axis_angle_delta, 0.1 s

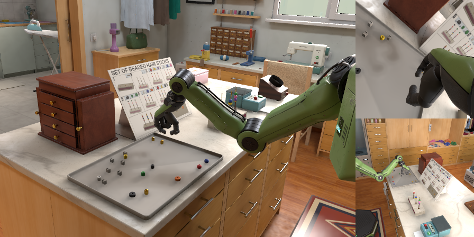R 587 -343 84, -25 -5 -97, 86 -47 -20, 12, tips 18 27 107, 17 66 108, 7 43 74, -10 40 66. Base. Camera 334 673 551, 20 -91 -36, -97 -23 4

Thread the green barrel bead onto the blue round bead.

position: 1.7 5.6 -1.1; rotation: 0.28 -0.43 0.86 8.8; gripper: 1.2; thumb: 0.0 0.1 0.0; index: 0.0 0.0 0.0; middle: 0.0 0.0 0.0; ring: 0.0 0.0 0.0
base: 0.0 0.0 0.0
